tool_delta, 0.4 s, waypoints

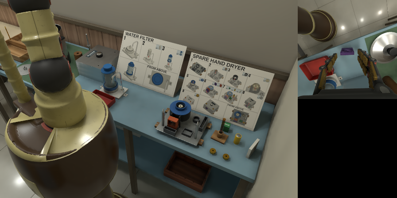R -489 865 1107, 0 100 1, -67 -1 74, 75. Base. Camera 969, -1 67 74, 100 2 0

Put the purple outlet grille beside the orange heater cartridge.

R500497532 B500500500
